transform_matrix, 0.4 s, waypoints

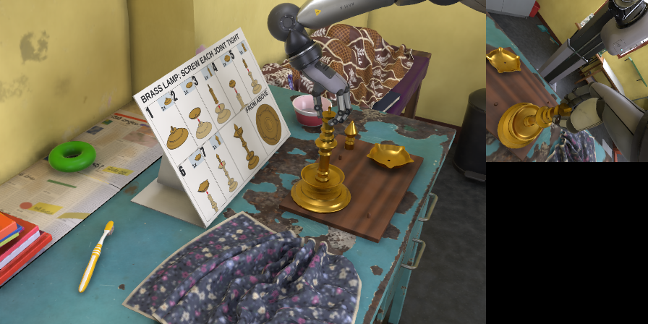R 486 -307 210, 0 -1 -100, -84 54 -1, 21, tips 13 23 104, 18 56 105, 4 56 105, -11 52 102. Base. Camera 749 629 734, -8 -83 -55, -100 9 1
matrix: -0.537 -0.844 0.002 0.486 -0.844 0.537 -0.007 -0.307 0.005 -0.005 -1.000 0.210; gripper: 0.021; thumb: 0.013 0.023 0.104; index: 0.018 0.056 0.105; middle: 0.004 0.056 0.105; ring: -0.011 0.052 0.102
base: 0.000 0.000 0.000

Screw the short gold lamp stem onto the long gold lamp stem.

matrix: -0.998 0.061 0.000 0.486 0.061 0.998 -0.006 -0.305 0.000 -0.006 -1.000 0.210; gripper: 0.006; thumb: 0.015 0.042 0.098; index: 0.017 0.046 0.102; middle: 0.004 0.049 0.103
base: -0.001 0.000 0.000
